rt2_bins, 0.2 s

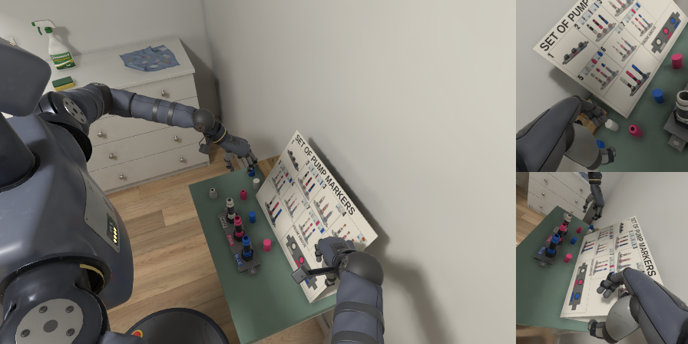R 519 -157 203, 0 0 -100, 34 94 0, 45, tips 15 16 124, 23 77 125, 6 77 125, -10 40 66, -22 40 60. L 488 317 113, 0 0 -100, -88 47 0, 42, tips 15 -18 124, 24 -75 125, 6 -76 125, -10 -40 66, -22 -39 59. Camera 243 -423 929, 26 63 -73, 91 -41 -3

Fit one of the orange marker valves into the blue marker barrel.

0 128 128 128 128 128 128 134 128 128 128 128 128 128 128 128 128 128 128 128 128 128 128 157 146 120 128 127 144 143 128 128 128 128 129 128 128 125 128 128 128 128 128 128 128
